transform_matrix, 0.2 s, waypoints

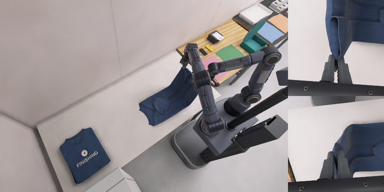R 330 20 280, -1 -2 -100, 1 100 -2, 6. L 550 15 279, 0 -2 -100, 2 100 -2, 5. Base. Camera 72 816 1355, 36 -30 -88, -57 -82 4
right matrix: -1.000 0.014 -0.005 0.330 0.014 1.000 -0.022 0.020 0.005 -0.022 -1.000 0.280; gripper: 0.006
left matrix: -1.000 0.020 -0.001 0.550 0.020 1.000 -0.025 0.015 0.000 -0.025 -1.000 0.279; gripper: 0.005
base: 0.000 0.000 0.000

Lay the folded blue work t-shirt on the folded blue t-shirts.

right matrix: -1.000 0.014 -0.005 0.330 0.014 0.999 -0.039 0.029 0.005 -0.040 -0.999 0.292; gripper: 0.005
left matrix: -1.000 0.019 -0.005 0.550 0.019 0.999 -0.036 0.025 0.004 -0.036 -0.999 0.291
base: -0.001 -0.001 0.000
